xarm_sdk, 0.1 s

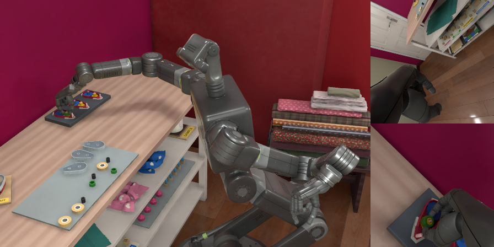R 634 -478 861, 0 0 -100, 92 -38 0, 12, tips 16 28 124, 16 65 126, 6 44 67, -10 41 59, -21 41 54. L -121 463 921, 11 40 -91, -97 26 0, 12, tips 15 -27 124, 16 -65 126, 7 -44 74, -10 -40 66, -21 -39 59. Base. Camera 401 1533 1941, -13 -85 -51, -99 16 -1
right.set_servo_cartesian([633.8, -477.6, 860.9, 179.9, -0.2, 67.6])
right.set_gripper_position(103)
right.move_thumb(16.2, 27.9, 124.3)
right.move_index(15.6, 65.3, 125.5)
right.move_middle(6.1, 43.9, 66.6)
right.move_ring(-10.2, 41.5, 59.2)
right.move_little(-21.4, 41.0, 53.8)
left.set_servo_cartesian([-121.0, 463.1, 921.4, 180.0, 24.2, -104.9])
left.set_gripper_position(106)
left.move_thumb(14.7, -27.5, 124.2)
left.move_index(15.7, -65.1, 125.9)
left.move_middle(6.7, -43.7, 73.8)
left.move_ring(-9.7, -40.1, 65.8)
left.move_little(-21.4, -38.9, 59.3)
base.move(0.0, 0.0, 0.0)

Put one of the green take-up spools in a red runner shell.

right.set_servo_cartesian([633.6, -477.6, 860.9, 179.9, -0.2, 67.6])
right.set_gripper_position(127)
right.move_thumb(16.0, 25.3, 124.3)
right.move_index(15.6, 66.7, 125.6)
right.move_middle(6.0, 43.9, 66.5)
right.move_ring(-10.5, 41.7, 58.9)
right.move_little(-20.6, 40.1, 54.6)
left.set_servo_cartesian([-121.1, 463.1, 921.4, 180.0, 24.1, -104.9])
left.move_thumb(14.8, -27.5, 124.1)
left.move_index(15.6, -65.2, 125.9)
left.move_middle(6.6, -43.7, 73.2)
left.move_ring(-9.7, -40.1, 65.9)
left.move_little(-20.8, -39.0, 58.7)
